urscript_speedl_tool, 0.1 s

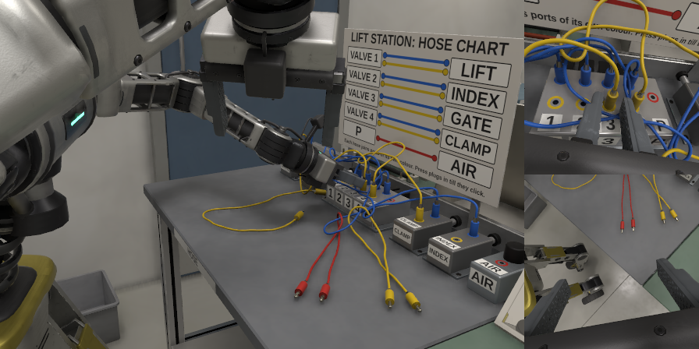R 12 114 472, 4 85 52, 99 5 -16, 100. L 202 352 967, 86 44 27, 30 0 -96, 21. Base. Camera 431, 0 33 94, 100 0 0

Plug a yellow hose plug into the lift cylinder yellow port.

speedl(in_tool([0.000, 0.000, 0.000, 0.00, 0.00, 0.00]), a=5) # right
rq_move(23) # right
speedl(in_tool([0.072, -0.002, -0.155, 0.00, 0.00, 0.00]), a=5) # left
rq_move(207) # left
set_base([0.000, 0.000, 0.00])
